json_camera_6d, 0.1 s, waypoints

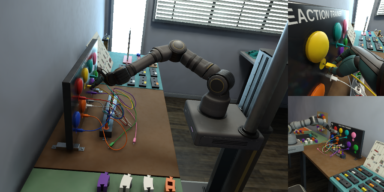R -258 -49 1112, -80 54 26, -4 -49 87, 2, tips 13 29 104, 13 49 105, 6 38 55. Base. Camera 734, 12 -87 -48
{"arm": {"position": [-0.258, -0.049, 1.112], "rotation": [-0.596, -0.691, -0.409, -0.037, -0.486, 0.873], "gripper": 0.002, "thumb": [0.013, 0.029, 0.104], "index": [0.013, 0.049, 0.105], "middle": [0.006, 0.038, 0.055]}, "base": [0.000, 0.000, 0.000]}

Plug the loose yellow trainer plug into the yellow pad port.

{"arm": {"position": [-0.263, -0.050, 1.111], "rotation": [-0.594, -0.680, -0.429, -0.070, -0.488, 0.870], "gripper": 0.000, "thumb": [0.015, 0.044, 0.099], "index": [0.016, 0.035, 0.099], "middle": [0.006, 0.038, 0.055]}, "base": [0.000, 0.000, 0.000]}
